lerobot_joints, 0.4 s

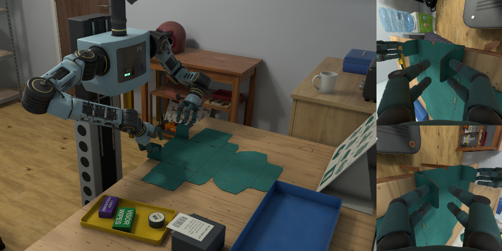R joints 70 82 -100 130 112 -39 -66, 322 -137 82, -1 72 -69, -2 69 72, 32, tips 19 -25 132, 19 23 131, -19 23 131, -19 -23 131. L joints -9 46 -14 133 77 -73 -50, 319 95 82, 2 -72 -69, -2 69 -72, 31, tips 19 25 132, 19 -23 131, -19 -23 131, -19 23 131. Torso joints 638. Base. Camera 1129 -1275 798, -45 79 -42, 86 51 3
{"right_j1.pos": 70.2, "right_j2.pos": 81.7, "right_j3.pos": -100.1, "right_j4.pos": 130.1, "right_j5.pos": 111.8, "right_j6.pos": -39.4, "right_j7.pos": -66.0, "right_grip.pos": 28, "right_thumb_x.pos": 18.7, "right_thumb_y.pos": -24.7, "right_thumb_z.pos": 131.8, "right_index_x.pos": 18.6, "right_index_y.pos": 23.2, "right_index_z.pos": 131.4, "right_middle_x.pos": -18.6, "right_middle_y.pos": 23.2, "right_middle_z.pos": 131.4, "right_ring_x.pos": -18.6, "right_ring_y.pos": -23.1, "right_ring_z.pos": 131.4, "left_j1.pos": -8.6, "left_j2.pos": 45.9, "left_j3.pos": -13.7, "left_j4.pos": 133.2, "left_j5.pos": 77.3, "left_j6.pos": -73.2, "left_j7.pos": -50.3, "left_grip.pos": 28, "left_thumb_x.pos": 19.0, "left_thumb_y.pos": 24.6, "left_thumb_z.pos": 131.6, "left_index_x.pos": 18.6, "left_index_y.pos": -22.8, "left_index_z.pos": 131.3, "left_middle_x.pos": -18.6, "left_middle_y.pos": -22.8, "left_middle_z.pos": 131.3, "left_ring_x.pos": -18.6, "left_ring_y.pos": 23.1, "left_ring_z.pos": 131.2, "t1.pos": 638.4, "forward.pos": 0.0, "left.pos": 0.0, "turn_left.pos": 0.0}

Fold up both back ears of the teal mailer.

{"right_j1.pos": 70.2, "right_j2.pos": 76.2, "right_j3.pos": -94.6, "right_j4.pos": 109.8, "right_j5.pos": 129.7, "right_j6.pos": -50.6, "right_j7.pos": -83.3, "right_grip.pos": 27, "right_thumb_x.pos": 18.7, "right_thumb_y.pos": -23.6, "right_thumb_z.pos": 131.9, "right_index_x.pos": 18.6, "right_index_y.pos": 23.2, "right_index_z.pos": 131.5, "right_middle_x.pos": -18.6, "right_middle_y.pos": 23.2, "right_middle_z.pos": 131.5, "right_ring_x.pos": -18.6, "right_ring_y.pos": -23.3, "right_ring_z.pos": 131.5, "left_j1.pos": 2.4, "left_j2.pos": 45.5, "left_j3.pos": -10.7, "left_j4.pos": 115.3, "left_j5.pos": 89.7, "left_j6.pos": -78.8, "left_j7.pos": -62.2, "left_grip.pos": 27, "left_thumb_x.pos": 18.6, "left_thumb_y.pos": 23.6, "left_thumb_z.pos": 131.7, "left_index_x.pos": 18.6, "left_index_y.pos": -23.1, "left_index_z.pos": 131.3, "left_middle_x.pos": -18.6, "left_middle_y.pos": -23.1, "left_middle_z.pos": 131.3, "left_ring_x.pos": -18.6, "left_ring_y.pos": 23.5, "left_ring_z.pos": 131.5, "t1.pos": 638.6, "forward.pos": 0.0, "left.pos": -0.2, "turn_left.pos": 0.0}
